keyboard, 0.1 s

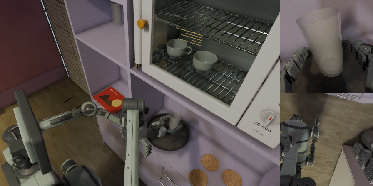R -22 659 373, 0 100 0, 71 0 -70, 116. L 218 938 694, 80 23 56, 57 0 -82, 90. Camera 1008, 0 70 72, 100 0 0

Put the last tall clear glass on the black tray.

L> a16 r6 s12
